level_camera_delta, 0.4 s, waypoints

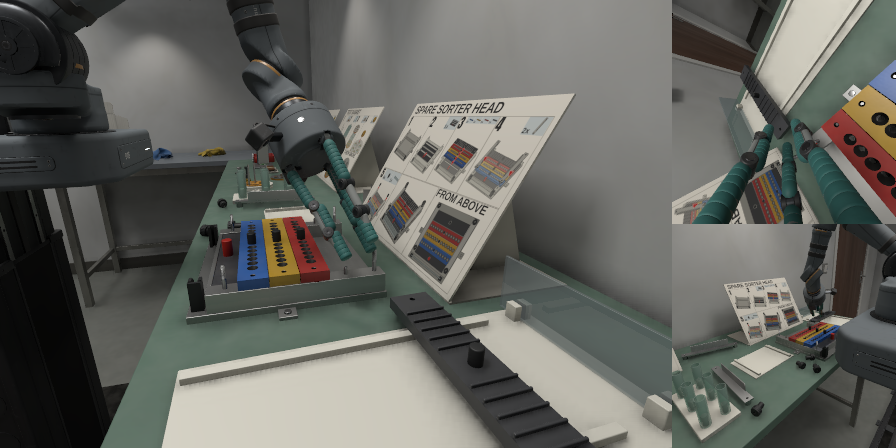R 27 156 427, 42 71 -57, -91 35 -23, 32. Base. Camera 248, -1 30 96, 100 2 0

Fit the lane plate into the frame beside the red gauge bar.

R588506364499483498500
